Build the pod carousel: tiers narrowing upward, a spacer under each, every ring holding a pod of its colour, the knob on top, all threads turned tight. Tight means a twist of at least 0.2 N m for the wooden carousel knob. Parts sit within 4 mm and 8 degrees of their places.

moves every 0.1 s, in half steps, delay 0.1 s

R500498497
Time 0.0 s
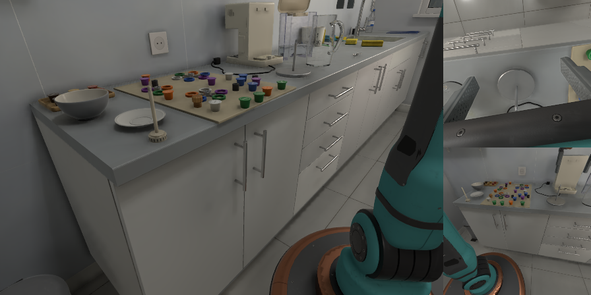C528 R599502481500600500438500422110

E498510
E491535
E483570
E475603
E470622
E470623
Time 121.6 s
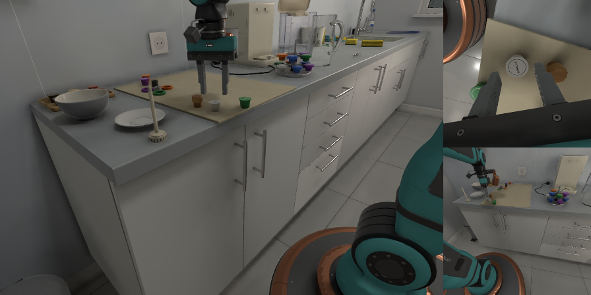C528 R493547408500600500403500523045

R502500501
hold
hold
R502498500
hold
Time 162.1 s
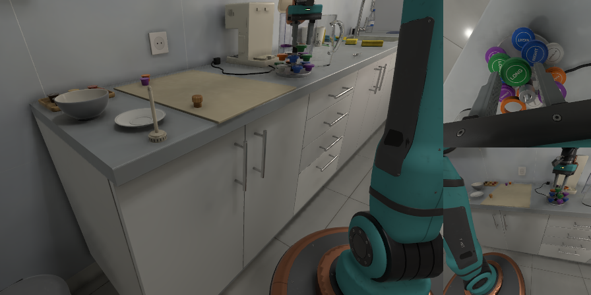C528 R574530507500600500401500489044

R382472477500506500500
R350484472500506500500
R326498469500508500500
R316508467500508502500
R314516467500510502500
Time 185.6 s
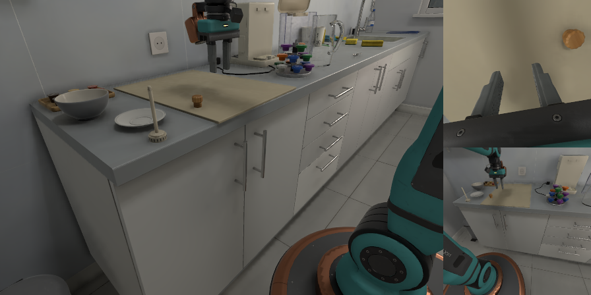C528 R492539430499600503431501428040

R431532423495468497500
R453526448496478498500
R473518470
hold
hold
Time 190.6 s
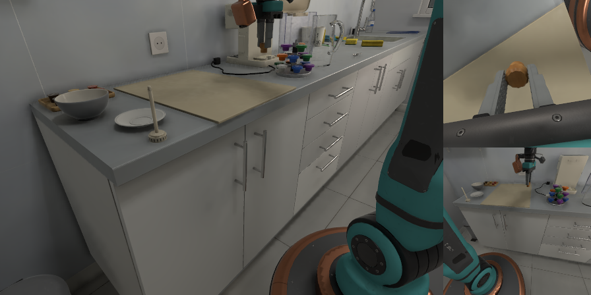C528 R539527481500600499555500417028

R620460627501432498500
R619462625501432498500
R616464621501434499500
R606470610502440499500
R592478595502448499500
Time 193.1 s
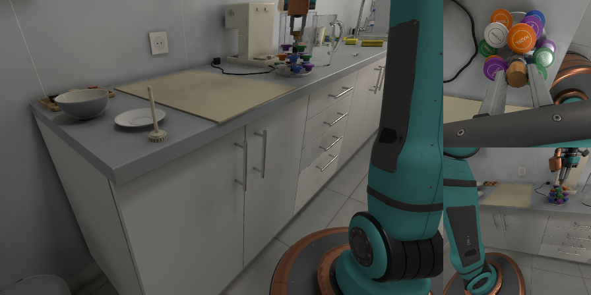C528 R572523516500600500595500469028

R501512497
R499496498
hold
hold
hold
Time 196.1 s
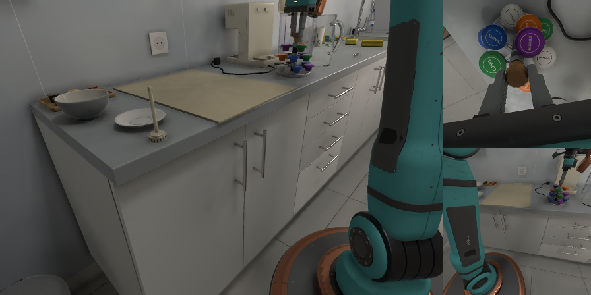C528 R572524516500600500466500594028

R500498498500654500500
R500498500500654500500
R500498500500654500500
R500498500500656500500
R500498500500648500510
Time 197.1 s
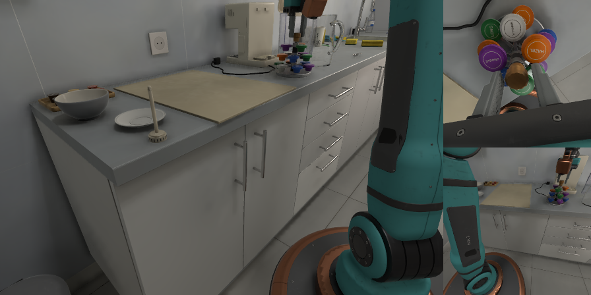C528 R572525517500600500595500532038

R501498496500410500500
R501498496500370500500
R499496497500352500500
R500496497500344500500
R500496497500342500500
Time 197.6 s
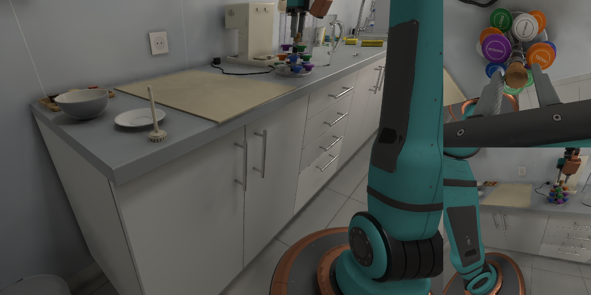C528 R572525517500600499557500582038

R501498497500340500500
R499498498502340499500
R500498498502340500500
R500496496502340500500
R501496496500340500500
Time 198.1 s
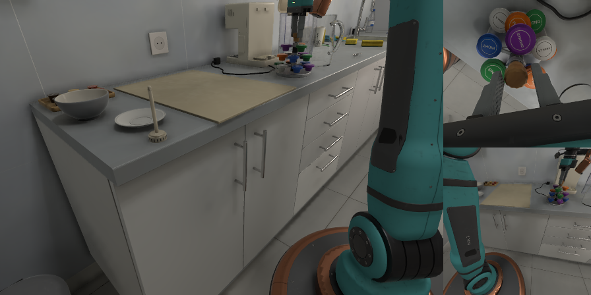C528 R572525517500600500459500591038

R500496496500340500500
R500496497500340500500
R500498497500340500500
R501496497500342500500
R502498498500342500500
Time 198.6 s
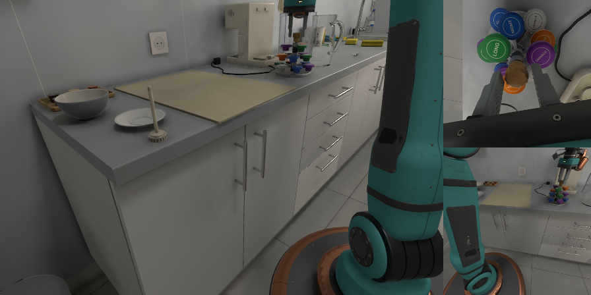C528 R572525517501600500401501511038

R500496498500342500500
R501496496500340502500
R500496496499340502500
R501498496499340502500
R500498497500340500500
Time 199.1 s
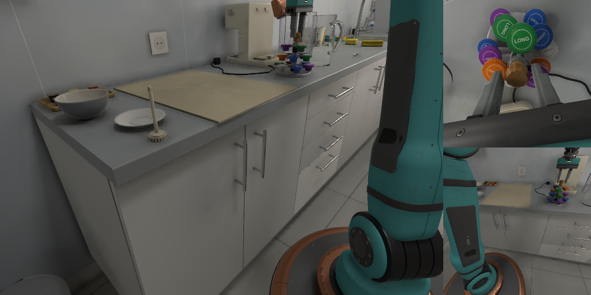C528 R572525516500600500439500420038

R501498497500340500500
R499496498500340500500
R500496498500340500500
R500496498500340500500
R501498498500340500500
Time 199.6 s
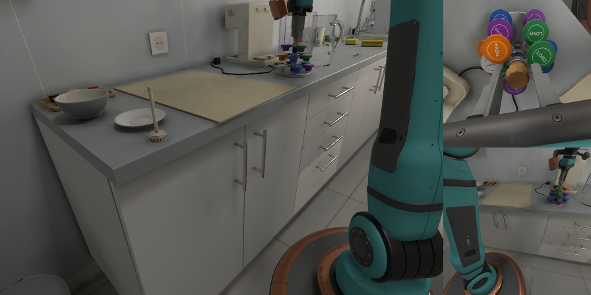C528 R572525516500600500538500407038

R501498498500342500500
R500498497500348500500
R500496497500388500500
R501496497499432498500
hold
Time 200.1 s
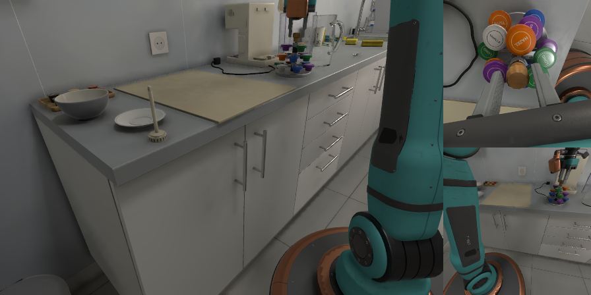C528 R572525517500600500597500476038

R500498498500490498488
hold
hold
hold
R499498496500500500496
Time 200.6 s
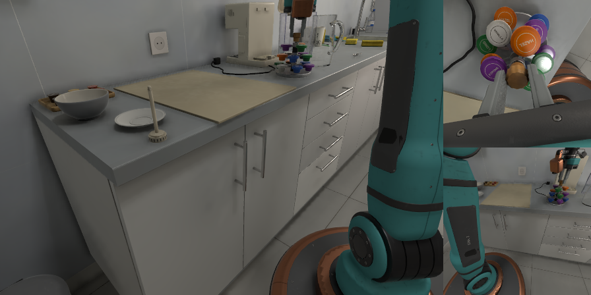C528 R572525517500600500599500484028

hold
hold
R499498496500546500500
R499498496502592500500
R499498496502634500500
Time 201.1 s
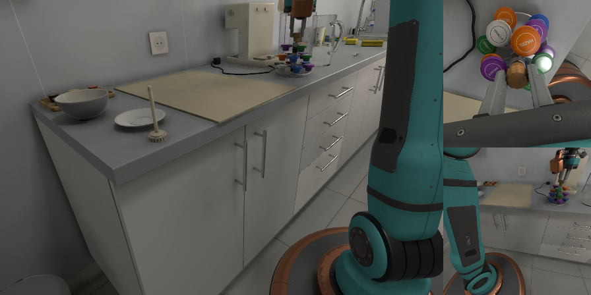C528 R572525517500600500597500476028

R501498496502652499500
R501498497501658502500
R500498497501660502500
R500498497502660501500
R499498497502660501500
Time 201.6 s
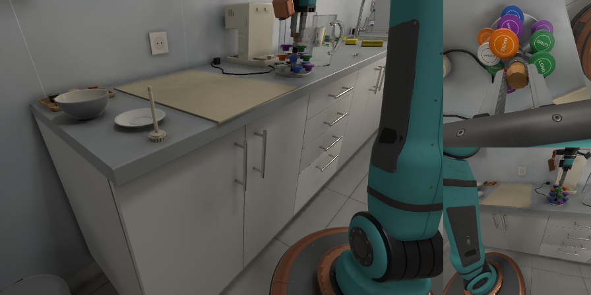C528 R573525516500600500535500406028

R499498498502660501500
R498498498502660500500
R498498500502660500500
R498498501502660499500
R498498501502660499500
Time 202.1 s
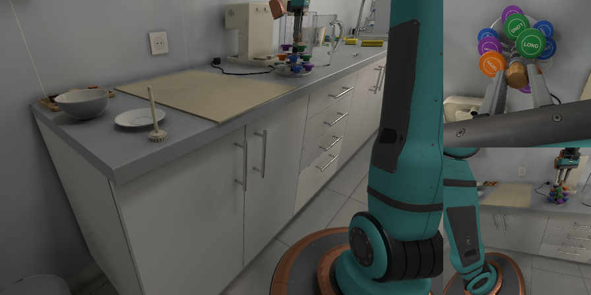C528 R573525516500600499438499422028

R499498501501660499500
R500498500503660499500
R500498500503660499500
R500498500502660498500
R500498500502660498500
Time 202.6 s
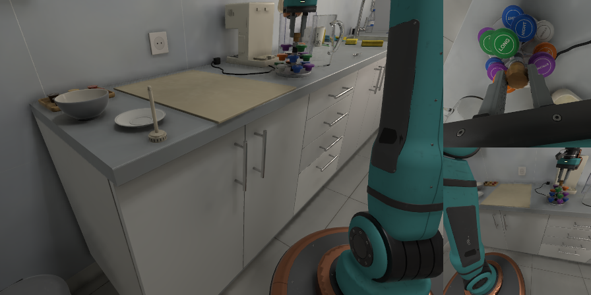C528 R572525516499600500401500514028

R500498500501660498500
R500498500501660497500
R503498500500660497500
R503498500500660500500
R503498499500660500500
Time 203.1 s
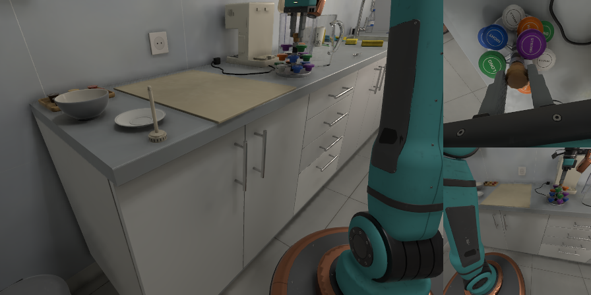C528 R572525516500600500461500592028

R502498499500660500500
R502498498500660500500
R502498498500662500500
R501498497500662500500
R502498499500654500510
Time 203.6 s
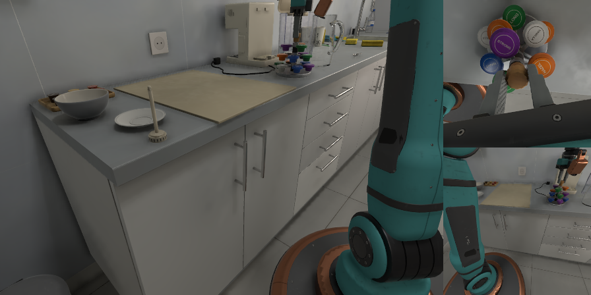C528 R572525516500600501559500580028

R503498497500614500500
R502496497500560500500
R500496496500484500500
R500496496500418500500
R499496497500374500500
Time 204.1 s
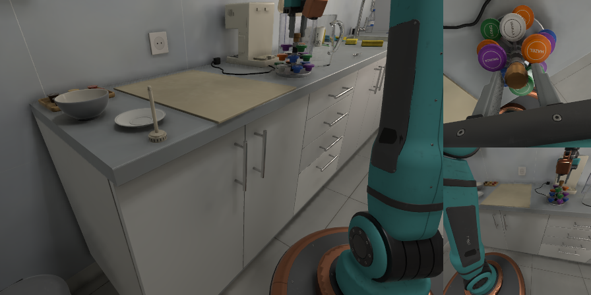C528 R572525516500600500591500541038

R501496498500352500500
R501496498500344500500
R500498497500342500500
R501498497500340500500
R499498496500340500500
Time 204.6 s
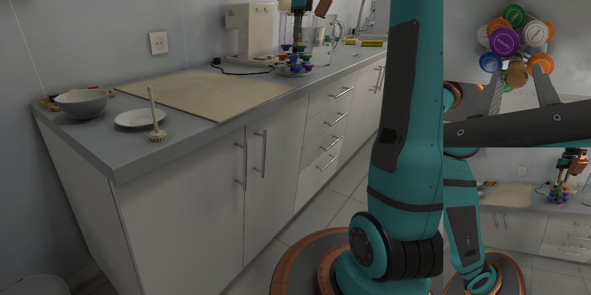C528 R572525517500600500520500598038

R500496496500340500500
R500496496500340500500
R501496498500340500500
R501498498500340500500
R500498497500340500500
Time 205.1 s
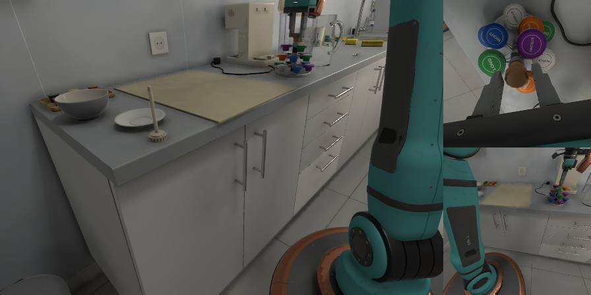C528 R572525516500600500426500567038

R500498497501340502500
R501496497501340502500
R502496498500340502500
R500496498500342500500
R501496496500342500500
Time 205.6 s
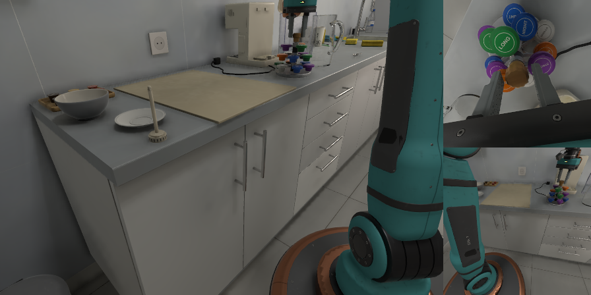C528 R572525517500600500405500470038

R499496497500342500500
R501498496500340500500
R500498497500340500500
R501498497500340500500
R501496497500340500500
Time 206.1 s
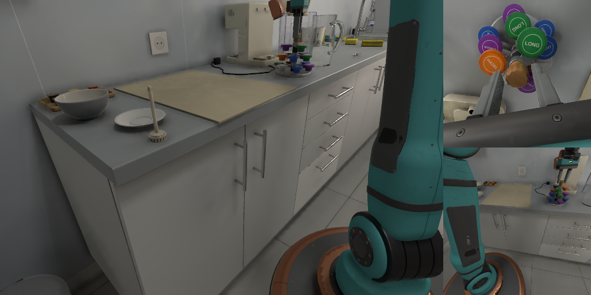C528 R572525516501600500477500403038

R502496498500340500500
R500496498500340500500
R501498498498340499500
R499498497498340499500
R500498497498348499500
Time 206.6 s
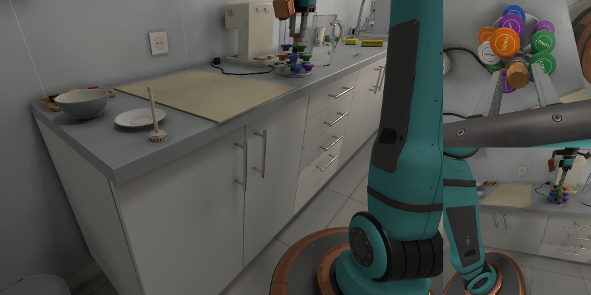C528 R572525517500600500572500430038

R500496497500386500500
hold
hold
R499498496500490500487
R499498496
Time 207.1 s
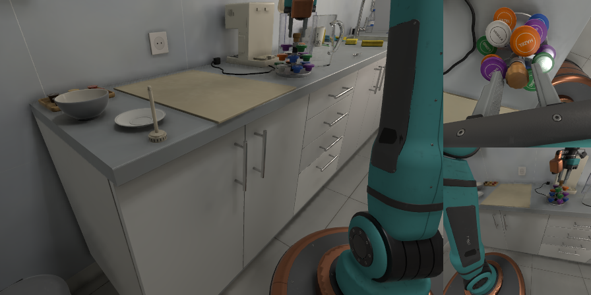C528 R572525517500600500599500483034

hold
hold
hold
hold
R499498496500546500500
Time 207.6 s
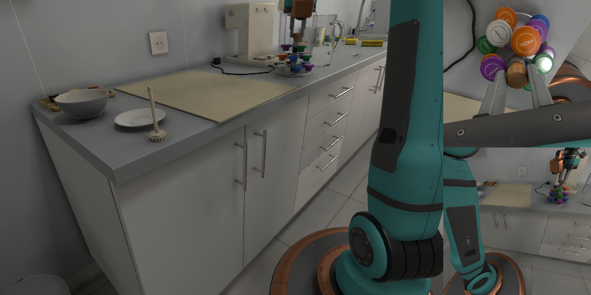C528 R572525517500600500599500484028

R499498496500592500500
R499498496500634500500
R499498496500652500500
R501498497500660500500
R500498497500662500500
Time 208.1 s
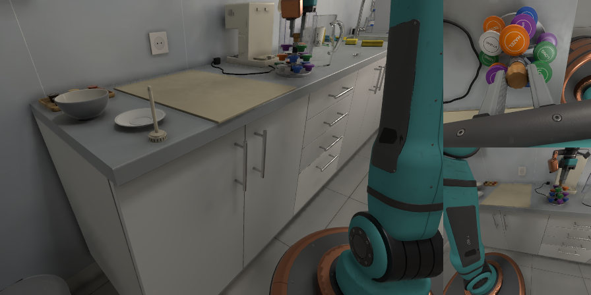C528 R573525517500600500570500429028

R500498497502662501500
R499498497502662501500
R499498498502660501500
R498498498500660500500
R498498498502660500500
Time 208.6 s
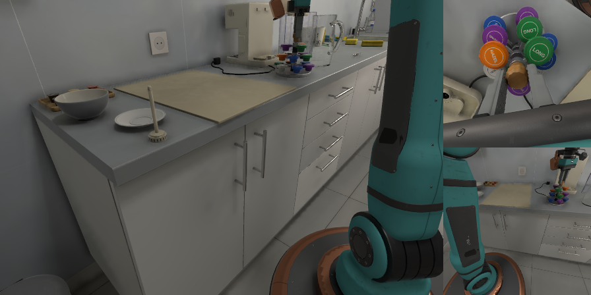C528 R573525516500600500475500403028

R497498499502662499500
R498498501503662501500
R499498501503662500500
R499498502503662499500
R500498500503662499500
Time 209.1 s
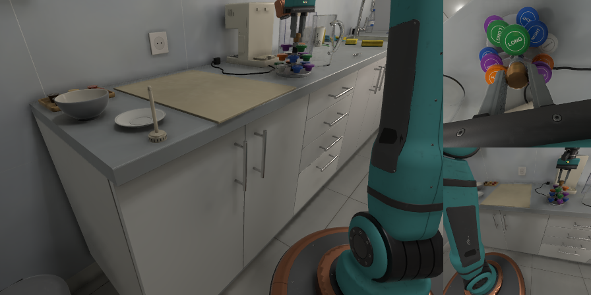C528 R572525516500600499404500472028

R500498500502662498500
R500498500502662500500
R500498500502660500500
R501498502502660499500
R501498502502660499500
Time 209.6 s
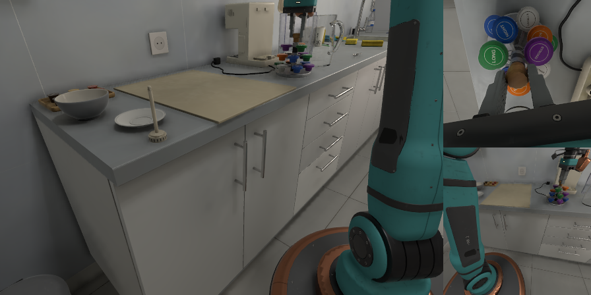C528 R572525516500600500427500569028

R502498501501662498500
R503498499501662498500
R503498499501662498500
R502498498500662498500
R502498498500662500500
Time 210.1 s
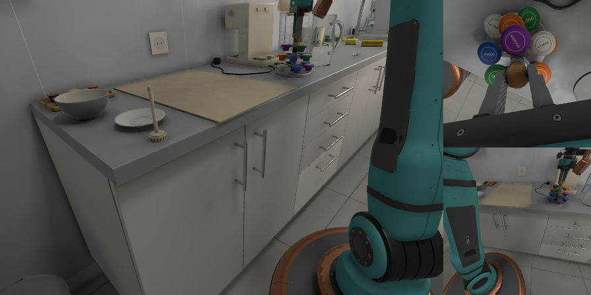C528 R572525516500600500522500598028

R501498497500662500500
R502498499500654500510
R503498497500616500500
hold
hold
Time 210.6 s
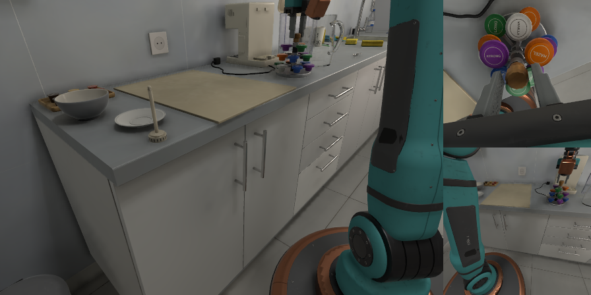C528 R572525517500600500592500539038

R499496497500502500500
R499496497500456500500
R499496497500410500500
R501496498500370500500
R502498496500350500500
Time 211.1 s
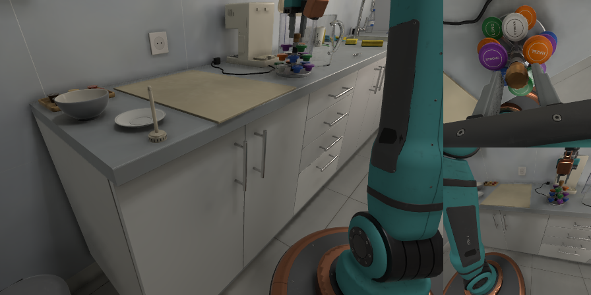C528 R572525517500600500584500554038

R500498497500344500500
R500498497500342500500
R501496497500340500500
R501496497502340499500
R500496496502340500500
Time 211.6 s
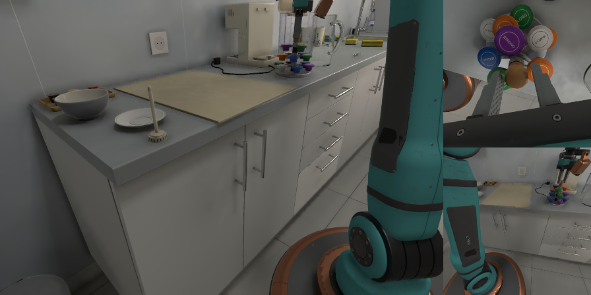C528 R572525517500600499499501600038

R500496496502340500500
R499498496500340500500
R501498498500340500500
R500498497500342500500
R500496497500342500500
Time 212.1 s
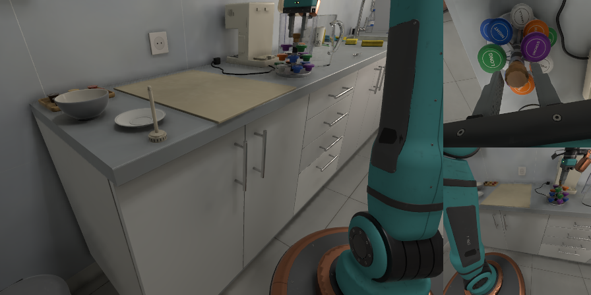C528 R572525517500600500413500550038

R501496497500342500500
R502496498500340500500
R500498498500340500500
R500498498500340500500
R500496496499340502500
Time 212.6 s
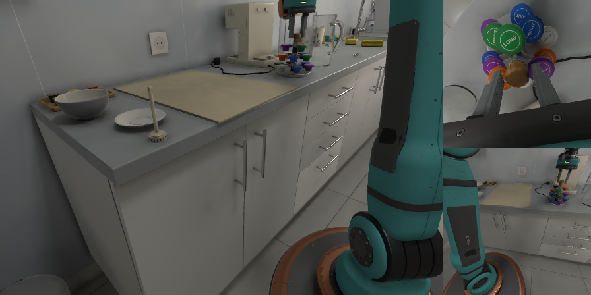C528 R572525517501600500413500451038

R501496496499340502500
R500496497499340501500
R501498497500340500500
R499498498500340500500
R500498498500340500500
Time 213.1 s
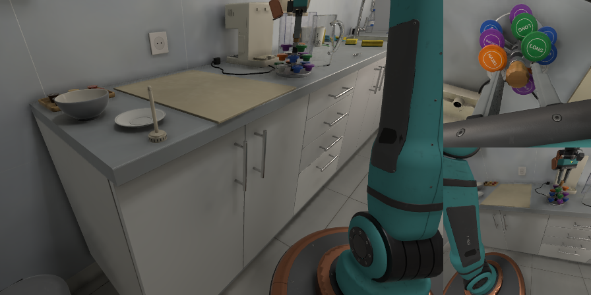C528 R572525517500600500497500400038

R500496498500342500500
R501496498500342500500
R502496496500342500500
R501496496500348500500
R500498497500386500500
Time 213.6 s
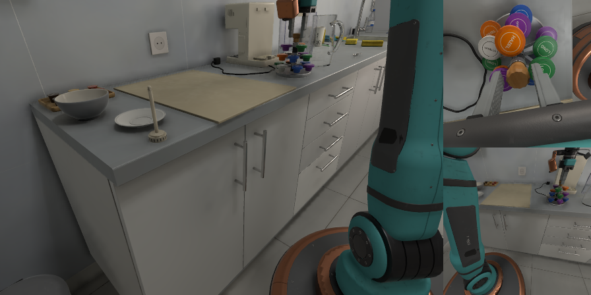C528 R572525517500600500584500446038

R501498497500430500500
R499498498
R500496498500490500488
hold
hold
